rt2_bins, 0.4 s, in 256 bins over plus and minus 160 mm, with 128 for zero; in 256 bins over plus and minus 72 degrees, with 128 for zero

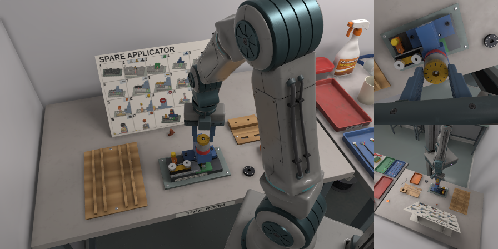R 341 -207 974, 1 1 -100, -91 -41 -1, 37. Base. Camera 102 371 1677, 31 -62 -72, -90 -43 -2

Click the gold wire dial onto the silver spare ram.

0 128 128 115 128 128 128 193 128 128 128
